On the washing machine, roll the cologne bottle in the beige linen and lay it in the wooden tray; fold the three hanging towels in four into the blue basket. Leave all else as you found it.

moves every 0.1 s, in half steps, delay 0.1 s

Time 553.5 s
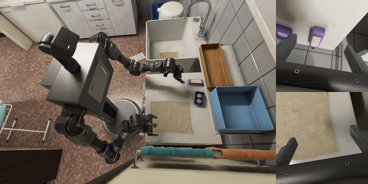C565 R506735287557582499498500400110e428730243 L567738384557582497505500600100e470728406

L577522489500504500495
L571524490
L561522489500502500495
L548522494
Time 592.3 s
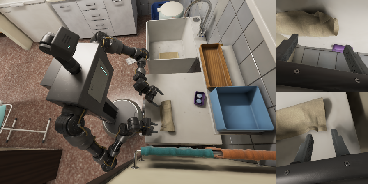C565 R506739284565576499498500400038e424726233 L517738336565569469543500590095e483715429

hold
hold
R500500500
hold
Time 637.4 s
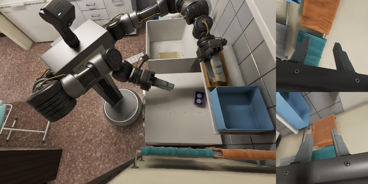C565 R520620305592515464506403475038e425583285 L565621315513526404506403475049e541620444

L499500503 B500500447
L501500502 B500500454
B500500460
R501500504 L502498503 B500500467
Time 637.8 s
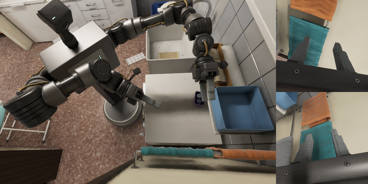C565 R506620287586515451502403474038e409583281 L552621290498526403502403474049e548620420

L501498504 B500500474
B500500481
R501498502 B500500487
R503498503 L501500504
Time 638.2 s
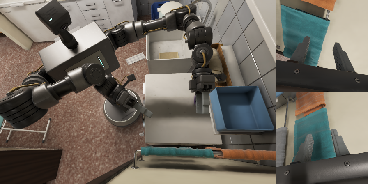C565 R499620279582515445500403474038e401583281 L545620280491526404500403474049e550620408

hold
hold
L500500500 B500500500 E506502
E523509
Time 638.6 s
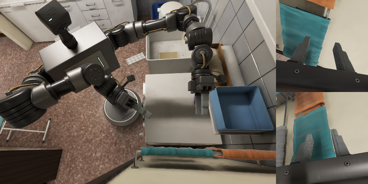C565 R499620279582515444500403474038e400583281 L545620279491526404500403474049e550620406

E542517
E549520
E537515
hold
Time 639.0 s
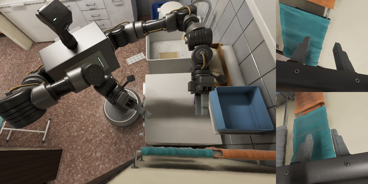C565 R499620279582515444500403474038e400583281 L545621279491526404500403474049e550620406

hold
hold
hold
hold
hold
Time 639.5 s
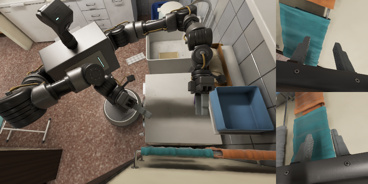C565 R499620279582515444500403474038e400583281 L545621279491526404500403474049e550620406

R499500494500500500503 L499500494
R499502485500500500504 L497502486
R499504473 L495504473
R498508462500500500505 L494506460
R497510454 L493508449
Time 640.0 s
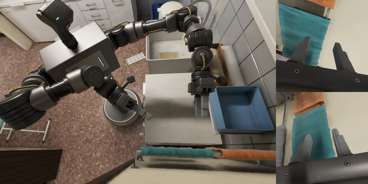C565 R499620277582515444500403474042e399584279 L544621277491526404500403474049e550620404

R497510449 L493510445500502500497
R498508446 L492510443
R497508449500502500500e475514470 L493508445
R497508454e479510477 L493508449
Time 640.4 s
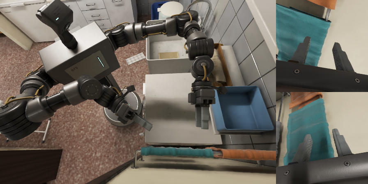C565 R499622267581515444500403474043e394588272 L543623266490526404500403474046e549620394

R499506460500500500503 L494508455
R500506470500500500500 L495506466
R500504479 L496502477
R500502491 L499500489
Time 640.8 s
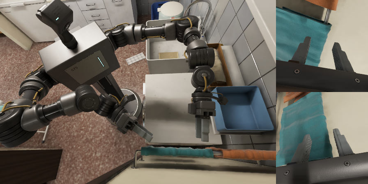C565 R498624259581515443500403474046e390590268 L542624257490526404499403474046e548620386

hold
hold
R498498501
hold
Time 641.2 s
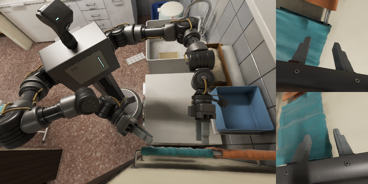C565 R499624258581515443500403474046e390591267 L542624256490526404500403474046e547620384

hold
hold
hold
hold
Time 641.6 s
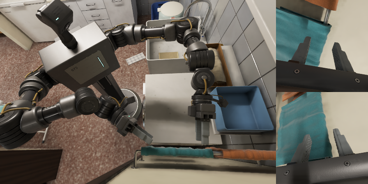C565 R498624258581515443500403474046e390591267 L542624256490526404500403474046e547620384

R499500498 L499500498
R500502496 L499502494
R500504488 L498504488
R500504484 L500504484
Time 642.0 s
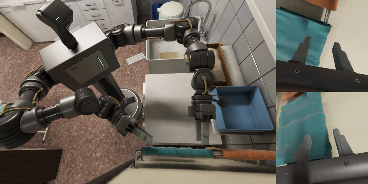C565 R499624257581515443500403474046e389591267 L542624255490526404500403474046e547620384

R500504479 L501504481
R501506477 L500506479
R501506477 L499506478
R501506477 L501506477
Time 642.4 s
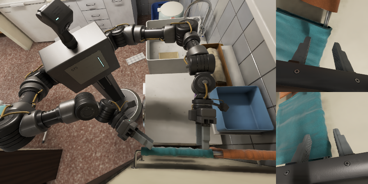C565 R499625253581515443500403474046e388592265 L542626252490526404499403474046e546620381

R500504479 L500504479
R501504481500500500497 L499504482500500500497
R500504487 L500502487500500500496
R500502491 L501500490
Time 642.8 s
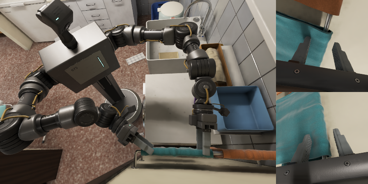C565 R499626249581515443500403474046e387594263 L542627248490526404499403474045e545621377

L500500496
hold
R500500500
R500500500500500500497 L500498500500500500497
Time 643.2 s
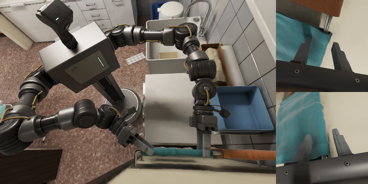C565 R499626248581515443500403474043e386595262 L542627247490526404500403474042e545621375

hold
R500500500500500500497 L500498500500500500497
L498500501
R498500501500500500497 L498500501500500500497
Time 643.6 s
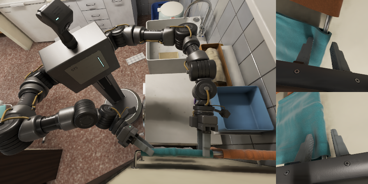C565 R499627248581515443500403474037e386595262 L542627247490526404500403474036e545621375

Re499494503
R500498500500500500497 L500500500500500500497
hold
R500498500500500500497 L500500500500500500497
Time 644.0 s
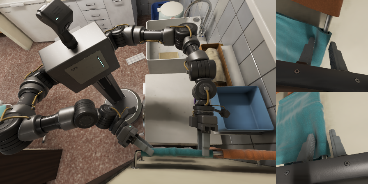C565 R499626248581515443500403474031e386594263 L542627247490526404500403474030e545621375

hold
R498500501500500500497 L500498500500500500497
L498498501
R498500501500500500497 L498498501500500500497
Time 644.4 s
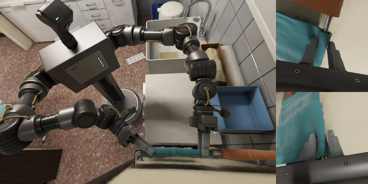C565 R499626248581515443500403474025e386594263 L542627247490526404500403474024e545621375

hold
R500500500499500498497 L500500500500500500497
hold
R500498500500500500497 L500500500500500500497
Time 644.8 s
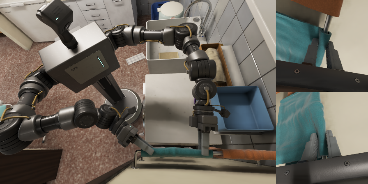C565 R499627249581515443499403474020e386594263 L542627247490526404500403474018e545621375

hold
R500498500500500500497 L500498500500500500497
hold
hold
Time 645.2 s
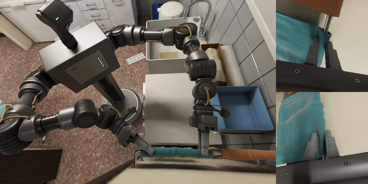C565 R499627249581515443500403474016e386594263 L542627247490526404500404474015e545621375

hold
hold
hold
hold
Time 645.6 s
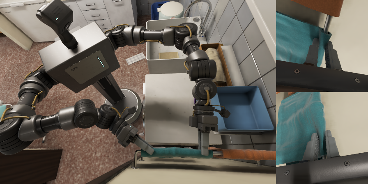C565 R499627249581515443500403474016e386594263 L542627247489526404500404474015e545621375

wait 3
R498496501 L499498503
R499496503 L500498504
R499496507 L499498507
R499494510 L499496510
R500494512 L500496512
R499494514 L499494514
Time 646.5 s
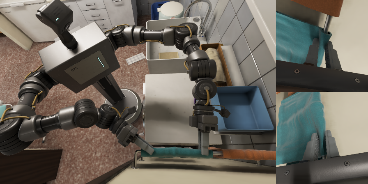C565 R499627249581515443500403474015e386594263 L542627247490526404500404474015e545621376

R500492516 L498494517
R498492517 L499494519
R499492514499500498497 L499494519
R498494513499500498496 L499496514500500500497
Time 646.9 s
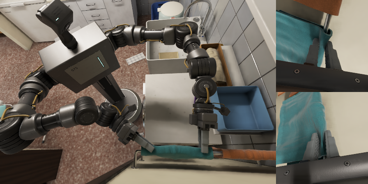C565 R499626251581515443500403474015e387593264 L542626249490526404500403474013e545621378

R499498510500500500508 L498498508
R499500507501500502497 L499500507500500500500
R499500507 L500498509
R500498509500500500497 L500498509
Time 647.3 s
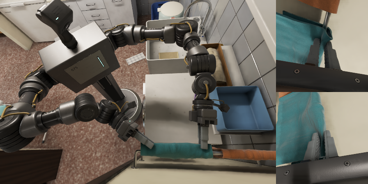C565 R499625253581515443499403474012e388593264 L542625252490526404500403474012e546620380

R501498511500500500497 L500496509
R499498507500500500497 L498498505
hold
L498500501
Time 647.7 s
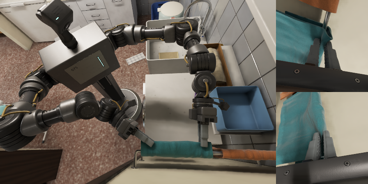C565 R499625255581515443500403474006e389592265 L542625253490526404500403474012e547621381

Le499494503
hold
hold
R498498501500500500508
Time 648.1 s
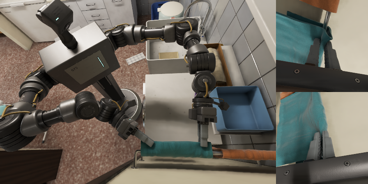C565 R499625255581515443500403474005e389592265 L542625253490526404500403474012e546620382

R500500500
hold
hold
L500500500
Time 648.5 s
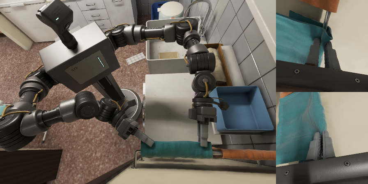C565 R499625255581515443500403474005e389592265 L542625253490526404500403474012e546620382

hold
hold
hold
hold
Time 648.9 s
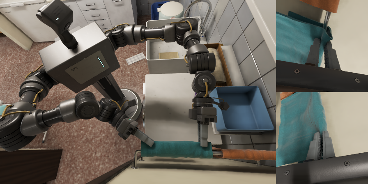C565 R499625255581515443500403474005e389593265 L542625253490526404500403474012e546620382

hold
hold
hold
hold
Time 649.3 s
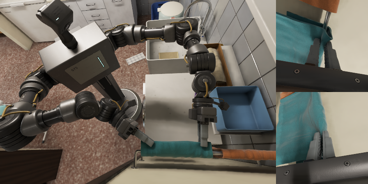C565 R499625255581515443500403474005e389593265 L542625253490526404500403474012e546620382

hold
hold
hold
hold
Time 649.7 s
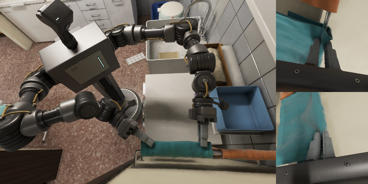C565 R499625255581515443500403474005e389593265 L542625253490526404500403474012e546620382

hold
hold
hold
hold
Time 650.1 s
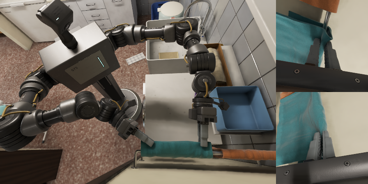C565 R499625255581515443500403474005e389593265 L542625253490526404500403474012e546620382

hold
hold
hold
hold
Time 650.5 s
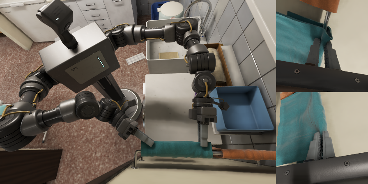C565 R499625255581515443500403474005e389593265 L542625253490526404500403474012e546620382

hold
hold
hold
hold
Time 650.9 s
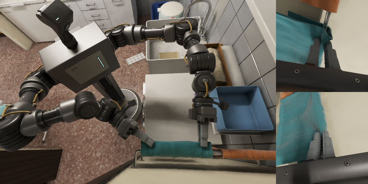C565 R499625255581515443500403474005e389593265 L542625253490526404500403474012e546620382

hold
R498498501 L500498500500500500497
R499494503 L499494503500500500507
R498488505e500486509 L498488505
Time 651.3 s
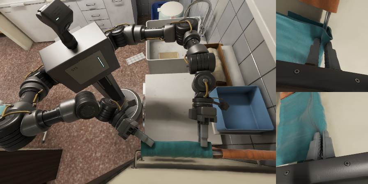C565 R499625255581515443500403474005e389592265 L542625253490526404500403474012e546620382

R499478510502500499500 L500478509502500499507
R497468515504500500500 L501468515504500500507
R496460518 L501458518504500500500
R497456520504500500500 L500456521504500500500
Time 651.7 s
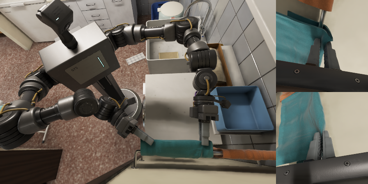C565 R499621256581516443499404473005e389590267 L543621255490527404500404473010e546617383

R497456520504500500500 L502454520504500500500
R499454519504500500500 L501456518506500499500
R499454519504500500500e496470523 L501456518506500499500
R499452519506500499500 L501452518504500500500
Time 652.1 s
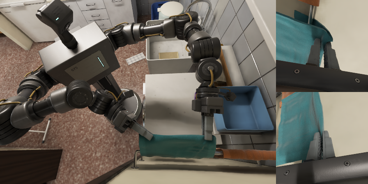C565 R499613260581517444500405470005e388585270 L543613258490530405499405470009e545612384

R499448519506500499500 L499450519505500502500
R500446521505500502500 L500446521505500502500
R500446521505500502500 L500446521506500499500
R499450523504500500500 L501450522506500499500
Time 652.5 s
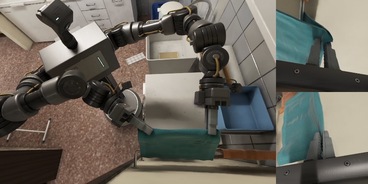C565 R499603264581519445499406466005e387580274 L543604262489533406500406467009e543605385

R499458523506500499500 L499458523506500499500
R500464525 L500466525
R501474527504500500500 L500474530504498500500e493474520
R501482531504500500500 L503480535504498500500
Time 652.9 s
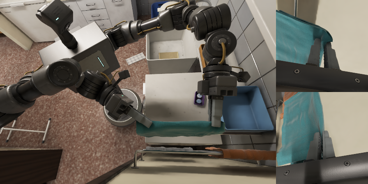C565 R499595268581521445499407463005e387576278 L543595266489537408499407463009e540599386

R502484538504500500500e506480528 L503484539504498500500
R503486539504498500500 L503488544504498500500
R504488541504498503500 L504488545504496500500
R503490539504498503500 L504490545504496500500
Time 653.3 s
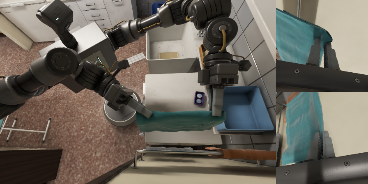C565 R500591275581523446500408461005e389572283 L543592273491539408500408461009e540596391

R504492537505498502500 L505492543504496500500
R506498531504496500500 L507496542504494500500
R505506527504496500500 L505506538504494500500
R505514522504496500500 L506514536504494500500
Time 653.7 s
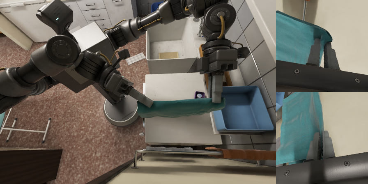C565 R501590282582525449501409458005e391571287 L545590282494542409501409458009e540595397

R505528522505494502500 L505530534504494500500
R507540521505494502500 L508540535505492502500
R509554520504494503500 L508554535505492502500
R509562520504494503500e515518490 L508560532505492502500
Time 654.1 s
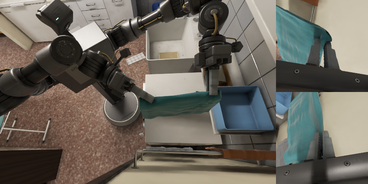C565 R502595286584527452503411455005e392572286 L546595289498544410503410456009e542598404

R510568518506494503500 L507568530505490502500
R509570516506494503500 L506570528506490499500e510528535
R508570510506494503500 L506570524506492499500
R507568505505492502500 L508568519505492502500
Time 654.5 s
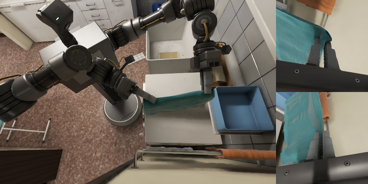C565 R504607290585530456506412453005e396577284 L547608295503547412507412453009e545604410

R508568502505492502500 L508568514505492502500
R510568501505494502500 L508568511505492502500
R512570500506494503500e515536478 L510572510507492501500
R512572498506494503500e513540474 L510574510507490501500
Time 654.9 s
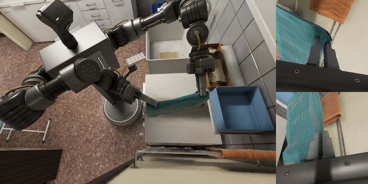C565 R506621291586532461510414450005e399585279 L549621298508551414510414450009e547610415

R512576498506492503500e511546471 L508576511505490502500
R511578496504492503500e511552471 L508578510505490502500
R511580494504492503500e510554472 L509580509505492502500
R512582493506494503500e510556472 L509582509505492502500
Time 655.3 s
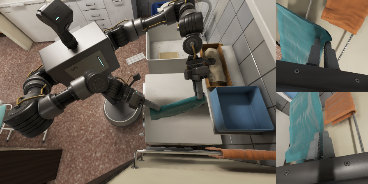C565 R508635290587535467514416447005e402593274 L551636300513554417514416448009e548615417

R512582493506494503500e510558472 L509582509505492502500
R512580493506494503500e509558475 L509580509505490502500
R512580493505494504500e508558477 L510580506505492502500
R511580494506494503500e507558480 L507580505505492502500
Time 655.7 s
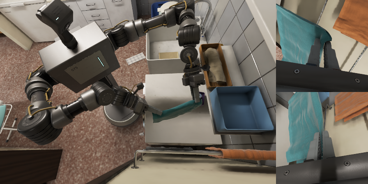C565 R511651289588538471518418445005e404604269 L553651302517557420518418445009e550621418

R511578494505496504500e505554484 L508578502505494502500
R510576492505496504500e506554485 L506576503506494503500
R511576494505496504500e508552489 L508576502506494503500
R509578495506496503500e506550490 L508576502508494502500
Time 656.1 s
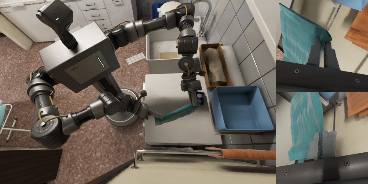C565 R513666288588542475522421443005e405615265 L554667303519561423521421443009e550626417

R509582495506498503500 L507582501507494501500
R508586493507498505500 L507586501508496502500
R510588492507498505500 L507588501506496503500
R510584492507496505500e508554498 L507586501506496503500e501522486
